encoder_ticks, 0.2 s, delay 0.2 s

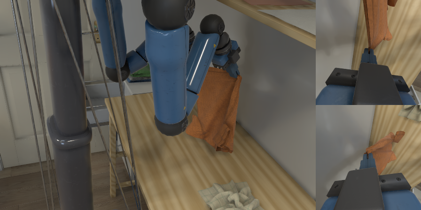R joints -32 7 137 -20 -112 95, 463 -58 1206, 59 0 -81, -78 -26 -57, 3. L joints 3 1 132 18 -108 -90, 467 167 1131, 39 -28 -88, -91 6 -42, 3. Torso joints 839. Base. Camera -254 -819 1665, 41 75 -52, 90 -44 7
1681,2131,3610,1819,779,3124,3,2077,2056,3546,2256,814,1024,3,839,0,0,2048

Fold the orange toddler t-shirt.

1687,2132,3602,1827,785,3232,5,2010,2059,3643,2098,809,1059,0,839,0,0,2048
